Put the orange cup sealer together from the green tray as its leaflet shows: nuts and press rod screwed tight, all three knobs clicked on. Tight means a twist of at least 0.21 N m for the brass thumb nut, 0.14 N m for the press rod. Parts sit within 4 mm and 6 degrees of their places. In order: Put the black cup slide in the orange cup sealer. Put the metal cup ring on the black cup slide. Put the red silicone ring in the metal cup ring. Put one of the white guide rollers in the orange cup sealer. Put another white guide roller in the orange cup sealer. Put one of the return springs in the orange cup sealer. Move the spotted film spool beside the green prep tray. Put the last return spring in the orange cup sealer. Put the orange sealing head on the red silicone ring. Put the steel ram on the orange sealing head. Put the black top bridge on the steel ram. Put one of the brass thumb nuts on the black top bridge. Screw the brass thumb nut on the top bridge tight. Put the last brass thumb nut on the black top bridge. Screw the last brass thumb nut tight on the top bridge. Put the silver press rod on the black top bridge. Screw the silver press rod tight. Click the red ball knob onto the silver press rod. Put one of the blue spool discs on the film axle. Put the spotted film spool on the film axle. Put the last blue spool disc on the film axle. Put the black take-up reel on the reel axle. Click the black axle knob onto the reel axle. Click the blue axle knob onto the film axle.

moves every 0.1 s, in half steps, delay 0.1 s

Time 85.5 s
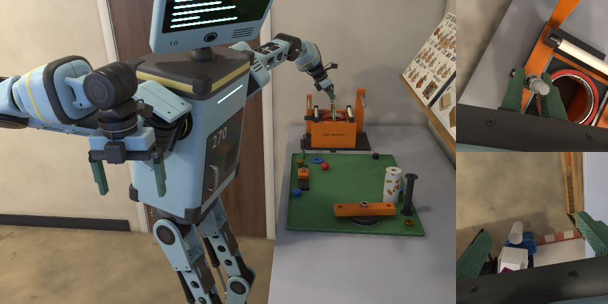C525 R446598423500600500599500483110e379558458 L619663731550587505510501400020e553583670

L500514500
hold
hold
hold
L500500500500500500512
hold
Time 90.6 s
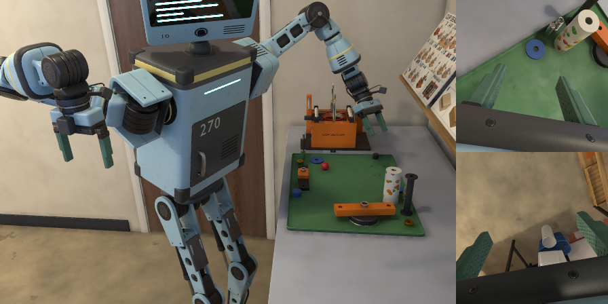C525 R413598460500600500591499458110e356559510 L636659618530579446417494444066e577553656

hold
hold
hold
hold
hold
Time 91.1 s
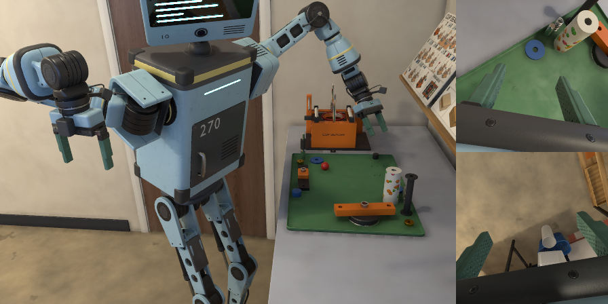C525 R413598459500600500591500458110e356559510 L636659618531579447417494444066e576553656

L503500496
L509502486
L516502471499504498500
L520504444498510496500
L514506423495514494500
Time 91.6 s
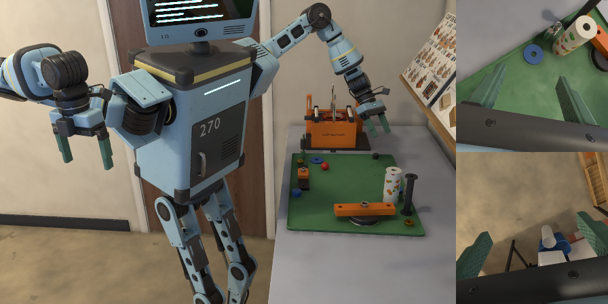C525 R413598459500600500591500458110e356558510 L639660611530578445415495447066e579555653

L486506417494518492500
L457504428493520490500
L448504444493518490500
L455510458494516492500
L475526457495512496500
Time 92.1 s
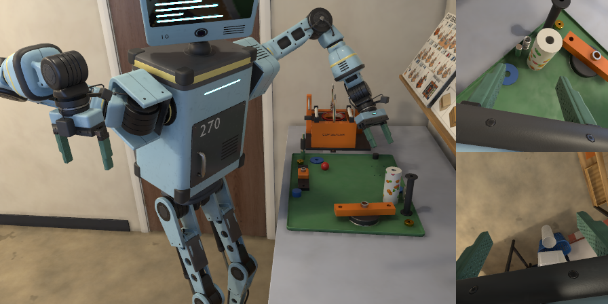C525 R413598459500600500591500458110e356558510 L631661594526573437408499461066e580559657

L495540453496508497500
L506538461
L508526476
L505512488
hold
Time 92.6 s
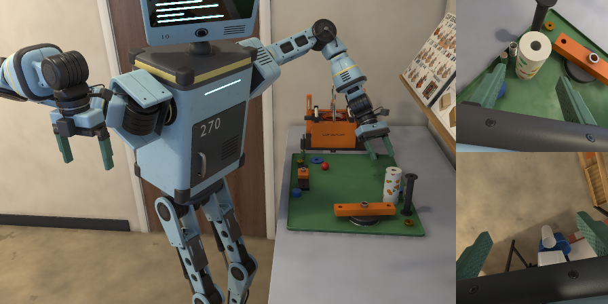C525 R413598459500600500591500458110e356558510 L630669584524571434406500465066e584570657

L500500500
hold
L500502500
L503510492
L507520483
L512532471
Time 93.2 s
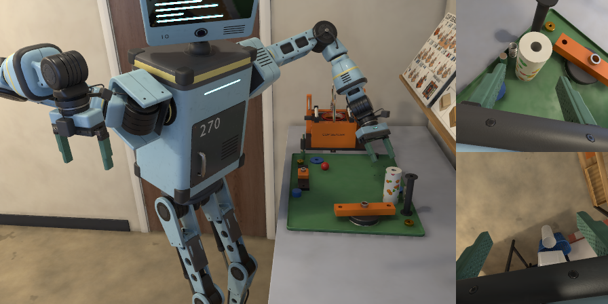C525 R413598459500600500591500458110e356558510 L631671583524571434406500465066e585572656

L517542459
L517548455
L515546456499500498500e518554470
L514540463e514548475
L512532471e511534474
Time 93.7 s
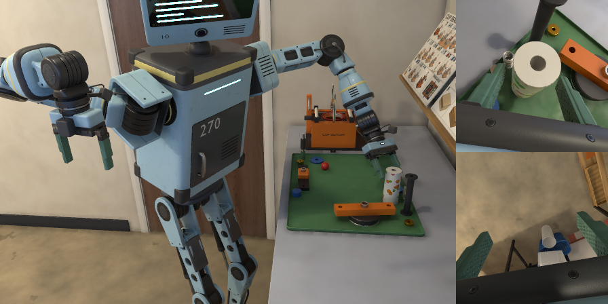C525 R413598459500600500591500458110e356558510 L635683572524571433406500465066e590583648

L507522478500500500500e511514465
L508514485e508500464
Le505498475
hold
hold
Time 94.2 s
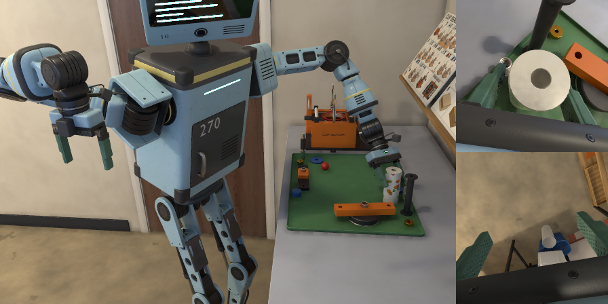C525 R413598459500600500591500458110e356558510 L637687568524571433406499465066e593587639

L500500500500500500474
hold
hold
L500500500
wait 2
L500486500
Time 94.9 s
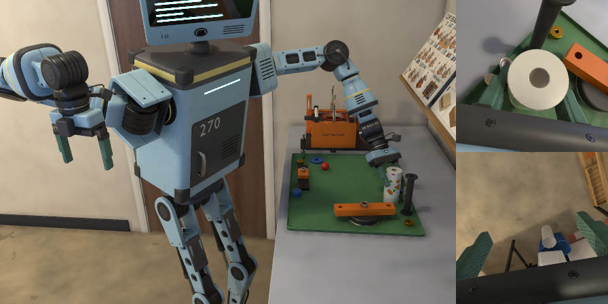C525 R413598459500600500591500458110e356558510 L637687568524571433406500465052e593587639

L498470501
L491450509
L481440524
L463446546
L448462564
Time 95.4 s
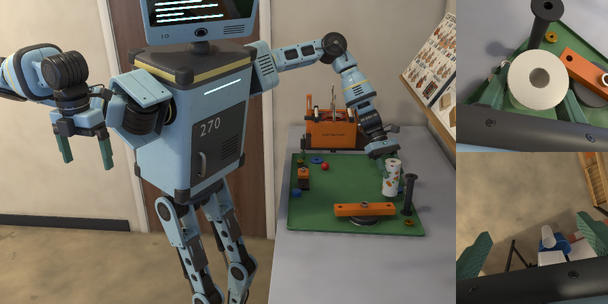C525 R413598459500600500591500458110e356558510 L635678570524571434406500465052e591579644

L438480571
L438492571499500503500
L439508568
L446522560
L460540544
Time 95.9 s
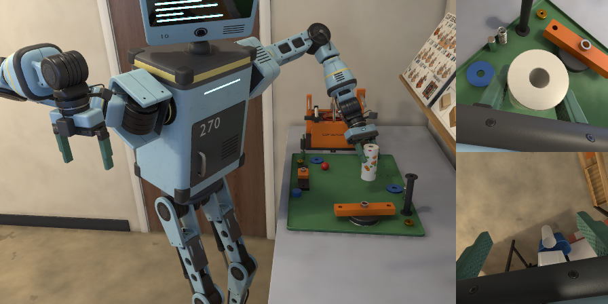C525 R413598459500600500591500458110e356558510 L618674591524571434406499465052e577577671

L477550526
L490546512
L500532504
L500514500500502500500
L500504500
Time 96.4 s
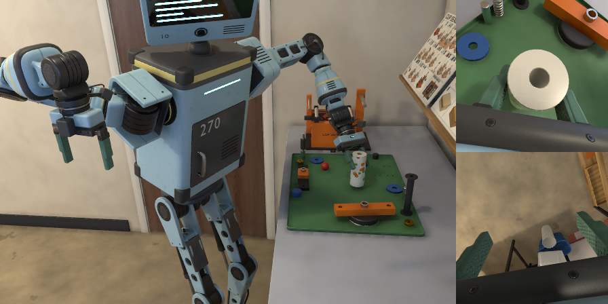C525 R413598459500600500591500458110e356558510 L614684596524571434406499465052e575586675

hold
hold
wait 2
L500502500
L500506500
L500508500
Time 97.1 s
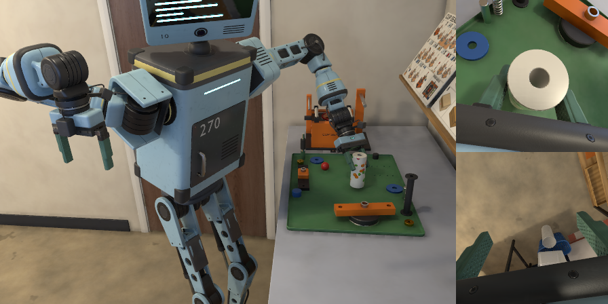C525 R413598459500600500591500458110e356558510 L614685596523571433406499466052e576586674

L498508501
L498508501
L500508500
L500508500
L500508500
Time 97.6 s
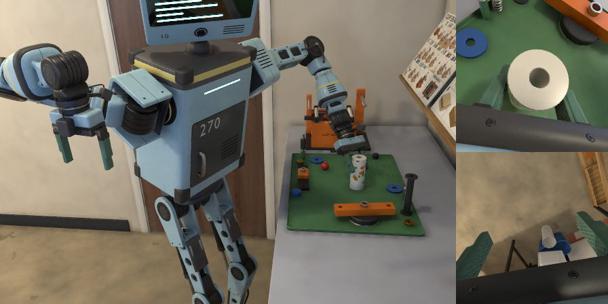C525 R413598459500600500591500458110e356558510 L614687596523571433406499466052e576589674

L500498500
hold
hold
hold
hold
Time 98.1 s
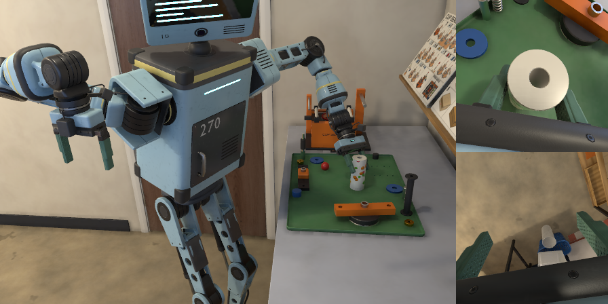C525 R413598459500600500591500458110e356558510 L614687596523571433406499466052e576589674

hold
L500502500500500500512
hold
L499500503
hold
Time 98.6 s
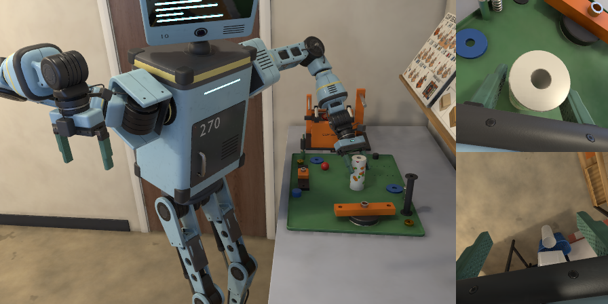C525 R413598459500600500591500458110e356558510 L614688596523571433406499466064e576589674

L499498503
L496488509
L491478518
L489470526
L489466531e496444497
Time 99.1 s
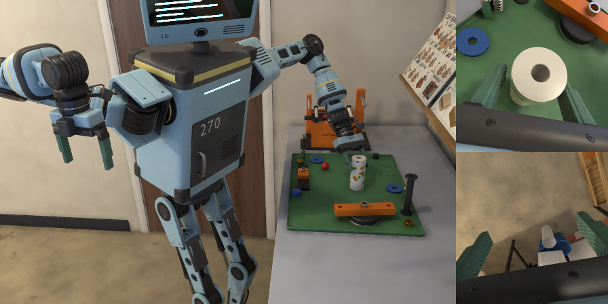C525 R413598459500600500591500458110e356558510 L613685598523571434406499466064e575586676

Re500500500 L487462536e494432489
L486458541e491424487
L481448550e484418486
L479434559e476408481
L477428564e471402475
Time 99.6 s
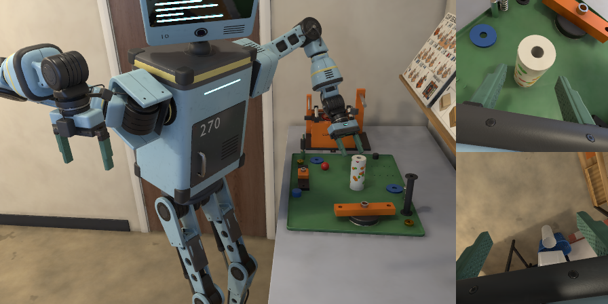C525 R413598459500600500591500458110e356558510 L610673609524571434406499466064e572567674

L474424563
L475424551
L476428535
L480438508
L483448477
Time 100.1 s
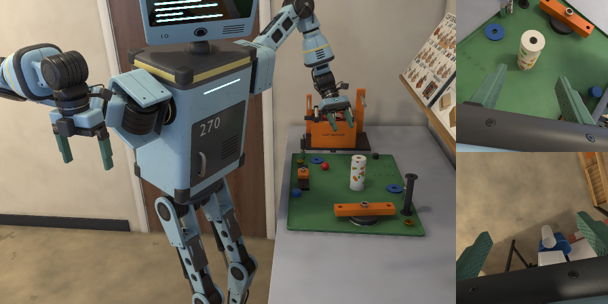C525 R413598459500600500591500458110e356558509 L603653624524571434406499466064e563542665

L483464446
L480478420e480490508
L479496414e491514530
L481512422e504540546
L484520440e509552552
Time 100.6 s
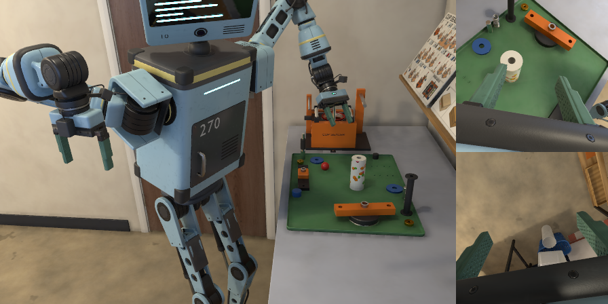C525 R413598459500600500591500458110e356558509 L598644609523571434406499466064e557536665

L488518461e506554546
L495510478e502538533
L497504490
hold
hold
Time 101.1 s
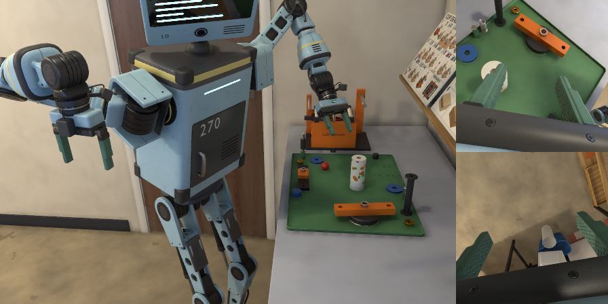C525 R413598459500600500591500458110e356558510 L595648599523571434406499466064e559547675

hold
L500500500498500501500
L500500496496498502500
L500498491494494505500
L499496485489490510500
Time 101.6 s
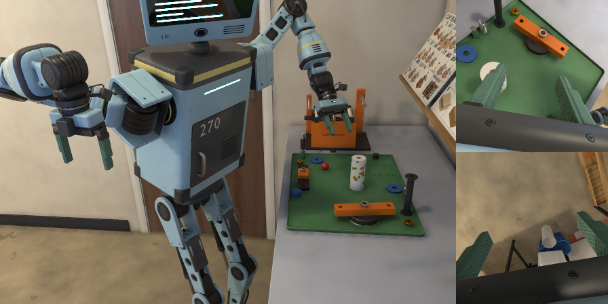C525 R413598459500600500591500458110e356558510 L595648598523570432407496464064e559548675

L500494478487486514500
L500490470482482518500e511512499
L500488466479480525500e515510494
L502486461476476528500e515518499
L503484458471472531500e514526506
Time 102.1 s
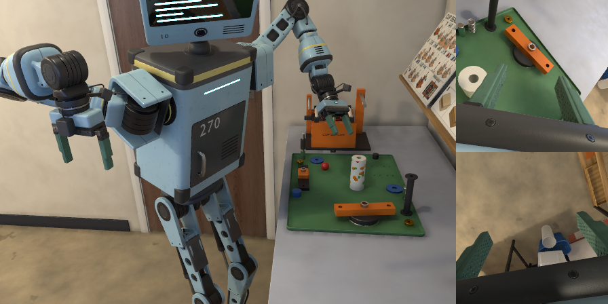C525 R413598459500600500591500458110e356558510 L595645591522563426416475453064e561551675

L504482457468468537500e516528505
L508476455465466541500e514530506
L510474454463464546500e514534509
L512472453459462551500e517538507
L518468457456460555500e516540505
